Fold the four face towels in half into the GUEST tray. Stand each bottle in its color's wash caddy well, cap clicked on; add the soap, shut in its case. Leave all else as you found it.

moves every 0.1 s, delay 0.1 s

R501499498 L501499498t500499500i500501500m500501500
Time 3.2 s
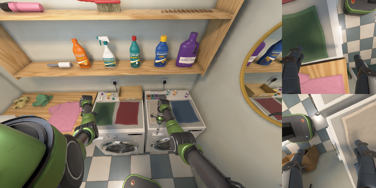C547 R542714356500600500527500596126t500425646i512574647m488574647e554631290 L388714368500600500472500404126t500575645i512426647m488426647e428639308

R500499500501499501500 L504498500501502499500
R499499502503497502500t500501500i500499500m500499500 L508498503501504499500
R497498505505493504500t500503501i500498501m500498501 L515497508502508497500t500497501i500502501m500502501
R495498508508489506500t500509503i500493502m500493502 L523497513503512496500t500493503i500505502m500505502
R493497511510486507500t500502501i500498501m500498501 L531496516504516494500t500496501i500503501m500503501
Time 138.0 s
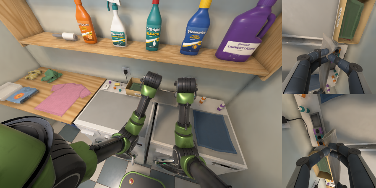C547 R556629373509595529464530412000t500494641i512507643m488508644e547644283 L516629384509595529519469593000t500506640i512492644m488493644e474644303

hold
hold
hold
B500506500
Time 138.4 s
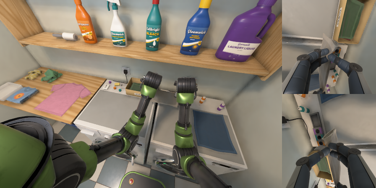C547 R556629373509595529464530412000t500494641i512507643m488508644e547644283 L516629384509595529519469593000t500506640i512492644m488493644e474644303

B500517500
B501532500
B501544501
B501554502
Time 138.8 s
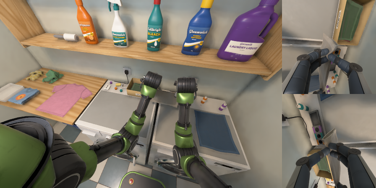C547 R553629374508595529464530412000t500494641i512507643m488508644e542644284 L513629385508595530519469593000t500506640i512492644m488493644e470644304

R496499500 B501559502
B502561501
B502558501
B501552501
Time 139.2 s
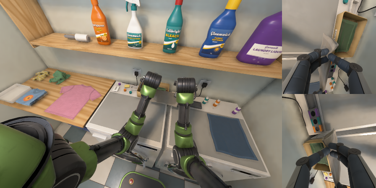C547 R554626373508595529466530411000t500494641i512507643m488508644e544642283 L514627384508595530517469594000t500506640i512492644m488493644e471642302

B501542501
B501529501
B500515501
hold
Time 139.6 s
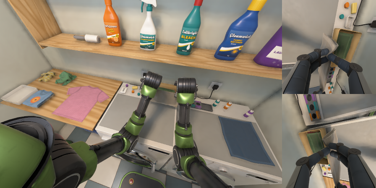C546 R562627373509595529465530411000t500494641i512507643m488508644e556643282 L522628384509595529518469594000t500506640i512492644m488493644e482643302

hold
hold
hold
hold
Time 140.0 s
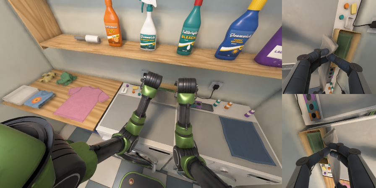C546 R564628373508595529465530411000t500494641i512507643m488508644e555643282 L523627383508595530518469593000t500506640i512492644m488493644e482643302

hold
hold
hold
hold
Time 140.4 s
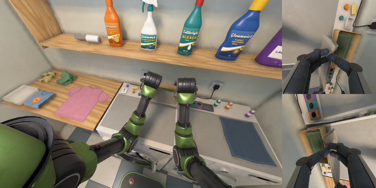C546 R563627373508595529465530411000t500494641i512507643m488508644e555643282 L523628383508595530518469594000t500506640i512492644m488493644e482643302

hold
hold
hold
hold
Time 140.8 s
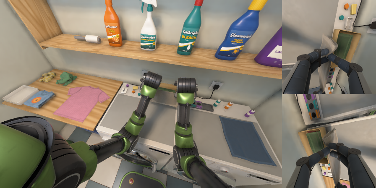C546 R563627373508595529465530411000t500494641i512507643m488508644e555643282 L523628384508595530518469594000t500506640i512492644m488493644e482643302

hold
hold
R500499502 L500499502
R501498505501500499500 L501498506501500500500
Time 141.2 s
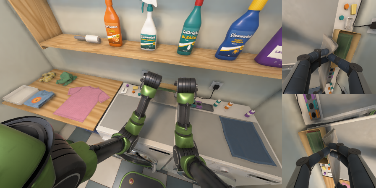C546 R563627373508595529465530411000t500494641i512507643m488508644e555643282 L523628383508595530518469594000t500506640i512492644m488493644e482643302

R501498511503500499500 L501498511503500499500
R502498515504500499500 L502498515504500499500
R503498519504499499500 L503498519504500499500
R504497522505499498500 L504497523505500499500
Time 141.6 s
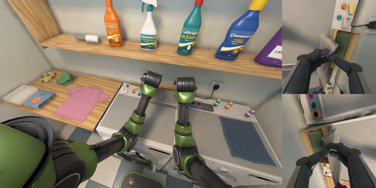C546 R563627376509595531465533412000t500494641i512507643m488508644e555642283 L523627387509594532518467593000t500506640i512492644m488493644e482642303

R505498526506499498500t500522486 L504497526506500498500
R505498528506499498500i500482491 L504498528506500498500
R505498528506499498500 L504498528506500498500
R505498528507499498500 L505498529507500498500
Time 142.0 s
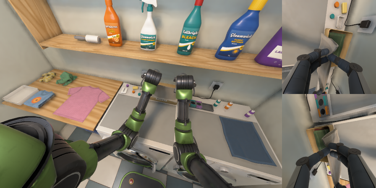C546 R565627385510592537467538414000t500494641i512507643m488508644e555640286 L525627396510592537517462591000t500506640i512492644m488493644e482640306

R506499527507500498500 L506499528507500498500
R506498527507500498500 L506499528507500498500
R507498527506499498500 L506499527506500498500
R507499527506499498500 L506499527506500498500
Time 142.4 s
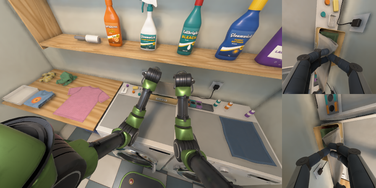C546 R567626395512589544469545416000t500494641i512507643m488508644e556638288 L527626406512589544517455588000t500506640i512492644m488493644e482638308

R507500527506499498500 L507500527506501498500
R507501527506500498500 L507500527506501499500
R507502527506500498500 L507501527506500499500
R508504527505500499500 L507504527506500499500
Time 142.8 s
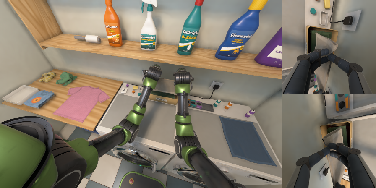C546 R570627407514585550471552420000t500494641i512507643m488508644e557635292 L530627418514586550516448584000t500506640i512492644m488493644e483635312

R508505527505500499500 L507506527505500498500
R508507527505500499500 L507507527505500498500
R508508526505500498500 L507508526505500498500
R507509524505500498500i500482491 L507509524505500499500
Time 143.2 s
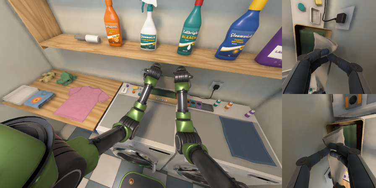C546 R572628415515583554471556422000t500494641i512507643m488508644e558632295 L532629426515583554515444581000t500506640i512492644m488493644e483633315

R507509522505500499500 L507509522505500499500
R506509520505500499500 L506509520504500499500
R506509518 L505509519503500499500
R505510517503500499500 L504510518503500499500
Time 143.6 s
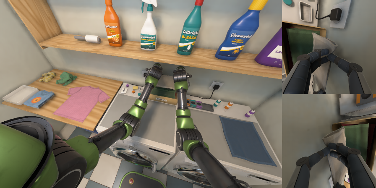C547 R574631422517579558472561426000t500494641i512506643m488508644e557629295 L534631433516580558515440578000t500506641i512492644m488493644e483629316

R504510516 L504511516
R504512515 L504511515502500499500
R504512513501500500500 L504512513
R504512512502500500500 L503512512
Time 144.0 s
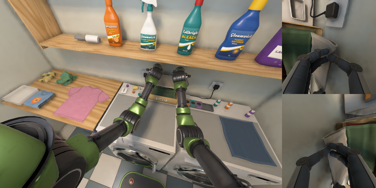C547 R576635428517578560472562427000t500494641i512506643m488508644e558626298 L536635439517578560515438577000t500506641i512492644m488493644e484626319

R503510509 L502510510502500500500
R502509507 L501509507
R502506504 L501507504
R501505502501500499500 L500505502
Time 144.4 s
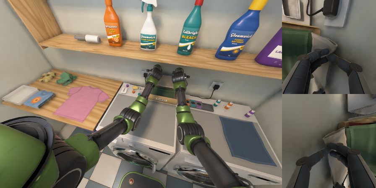C547 R577640433517577561472563428000t500494641i512506643m488508644e559623300 L537640444517577561515436576000t500506641i512492644m488493644e484624321

L500502501
hold
R500499499
hold
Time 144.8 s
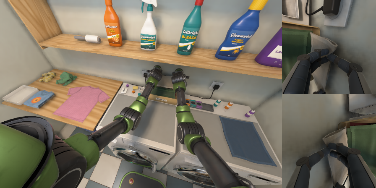C547 R577641433518577562473564428000t500494641i512506643m488508644e559623300 L537641445517577562515436576000t500506641i512492644m488493644e485623321

hold
hold
hold
L499498498
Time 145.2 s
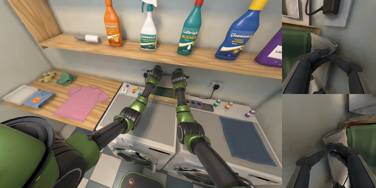C547 R577641433518577562473564428000t500494641i512506643m488508644e559623300 L537641445517577562515436576000t500506641i512492644m488493644e485623321

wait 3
R500500498 L500500498
R500501497499500501500 L500501498
R500503497 L499503497499500500500
R500505497498500501500 L499504497498500500500
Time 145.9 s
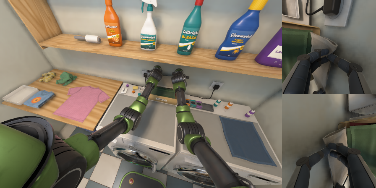C547 R577642433517577561472563428000t500494641i512506643m488508644e559623300 L538641444517577561515436576000t500506641i512492644m488493644e485623321

R499507496497500501500 L498507496497500501500
R499508495496500501500 L498508495496500501500
R499509494496500501500 L498509495496500501500
R499510494495500501500 L498510494495500501500
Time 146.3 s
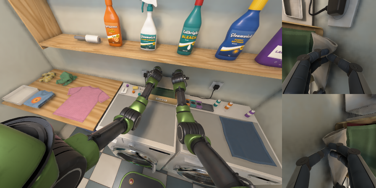C547 R577644432517579558472561426000t500494641i512506643m488508644e559623300 L537644443517579558515439578000t500506641i512492644m488493644e484623321

R499511494495500502500 L498511494495500502500
R498511494494500502500 L498511494494500502500
R498511493494500502500 L498511494494500502500
R498511493494500501500 L498511493494500501500
